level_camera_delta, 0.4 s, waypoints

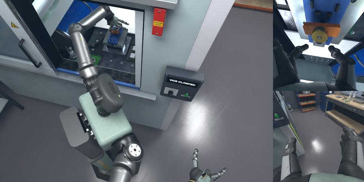R 365 985 120, 65 35 67, 74 -9 -67, 126, tips 0 -75 145, 23 74 147, 0 74 147, -23 74 147. L -171 1156 1244, 20 90 39, -96 11 24, 56, tips 0 38 145, 23 -103 129, 0 -36 146, -23 -103 129. Base. Camera 1349, 0 88 47, 100 0 0

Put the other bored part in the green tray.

R500500500500500500500i500500500m500500500r500500500 L502514499500501499486t500491500i500500500m500509501r500500500 B500500500
